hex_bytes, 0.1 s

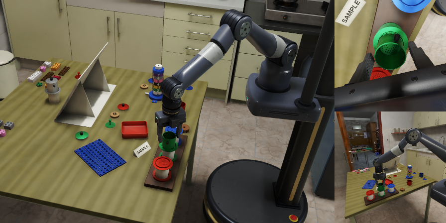R 56 907 1143, 0 100 0, 92 0 40, 68. Base. Camera 1813, 3 57 82, 100 -5 0

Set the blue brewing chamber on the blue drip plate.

800800800800800800529800800800
